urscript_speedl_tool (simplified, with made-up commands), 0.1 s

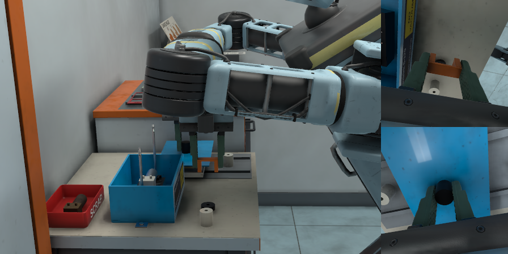R -27 434 1348, 0 100 0, -100 0 10, 23. L 23 397 1118, 0 100 0, 100 0 -8, 43. Base. Camera 1290, -1 27 96, 100 4 0

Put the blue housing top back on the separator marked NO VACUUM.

right: speedl(in_tool([0.000, 0.000, 0.000, 0.00, 0.00, 0.00]), a=5)
right: rq_move(255)
left: speedl(in_tool([0.005, -0.158, -0.056, -0.04, 0.10, 0.04]), a=5)
left: rq_move(178)
set_base([0.000, 0.000, 0.00])
